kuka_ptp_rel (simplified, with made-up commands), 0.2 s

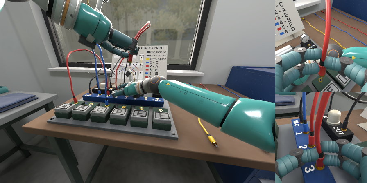R joints 55 10 -30 58 -99 31 -148, 640 113 69, 49 82 -30, 87 -49 9, 1, tips 0 -11 128, 12 6 129, -12 9 130. L joints 54 47 -33 123 -127 57 -70, 498 15 251, 56 -70 -45, -78 -62 -2, 2, tips 0 12 129, 12 -6 132, -12 -9 130. Torso joints 481. Base. Head 0 23. Camera 199 0 252, 92 0 -39, 0 -100 0

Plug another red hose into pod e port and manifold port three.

R: PTP_REL {A1 0.08, A2 -0.08, A3 0.05, A4 -0.29, A5 0.27, A6 -0.03, A7 -0.41}
R: GRIP(0.0)
L: PTP_REL {A1 0.07, A2 0.01, A3 0.03, A4 -0.04, A5 0.05, A6 0.00, A7 -0.03}
L: GRIP(0.0)
